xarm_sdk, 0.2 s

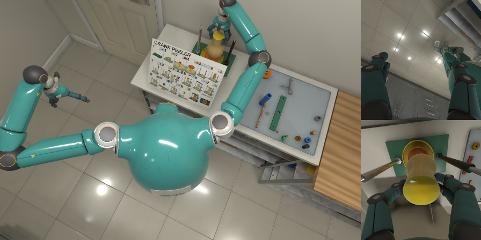R 556 -323 229, 0 1 -100, -55 -84 0, 53, tips 0 -35 145, 12 34 147, -12 35 146. L 232 430 278, 0 0 -100, 0 -100 0, 126, tips 0 75 145, 12 -74 147, -12 -74 147. Base. Camera -175 -42 1131, 30 -3 -95, -10 -100 0
right.set_servo_cartesian([556.3, -322.6, 228.5, -179.8, 0.3, -33.3])
right.set_gripper_position(358)
right.move_thumb(0.0, -35.3, 145.3)
right.move_index(11.5, 34.5, 146.5)
right.move_middle(-11.5, 35.3, 146.5)
left.set_servo_cartesian([232.4, 429.9, 277.7, -180.0, 0.1, 0.0])
left.set_gripper_position(850)
left.move_thumb(0.0, 75.1, 145.4)
left.move_index(11.5, -74.0, 146.6)
left.move_middle(-11.5, -74.0, 146.6)
base.move(0.0, 0.0, 0.0)

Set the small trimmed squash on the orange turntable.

right.set_servo_cartesian([574.4, -323.4, 213.4, -179.6, -0.1, -30.7])
right.set_gripper_position(260)
right.move_thumb(0.0, -12.6, 139.4)
right.move_index(11.5, 16.5, 142.5)
right.move_middle(-11.5, 17.3, 142.6)
left.set_servo_cartesian([231.8, 430.2, 277.7, -180.0, 0.1, 0.0])
base.move(0.0, 0.1, 0.0)
